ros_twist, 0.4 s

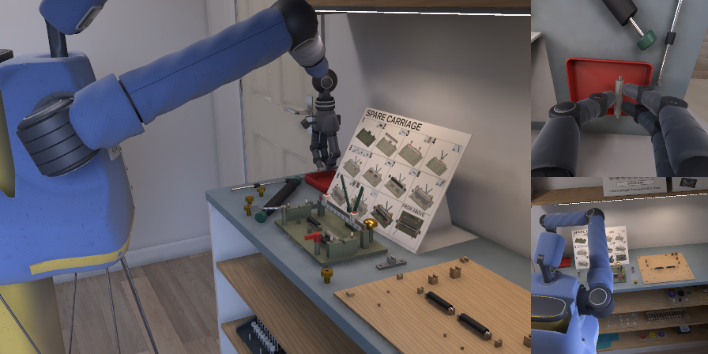R 765 282 68, 1 0 -100, -25 97 0, 8, tips 0 -16 177, 15 14 178, -15 14 178. Base. Camera 323 -1454 597, 13 94 -30, 99 -15 -5

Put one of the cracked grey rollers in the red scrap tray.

twist: {linear: {x: -0.002, y: -0.005, z: -0.051}, angular: {x: 0.01, y: 0.02, z: -0.02}}
gripper: {position: 0.000}
thumb: {thumb_x: 0.000, thumb_y: 0.000, thumb_z: 0.000}
index: {index_x: 0.000, index_y: 0.000, index_z: 0.000}
middle: {middle_x: 0.000, middle_y: 0.000, middle_z: 0.000}
cmd_vel: {linear: {x: 0.000, y: 0.000}, angular: {z: 0.000}}
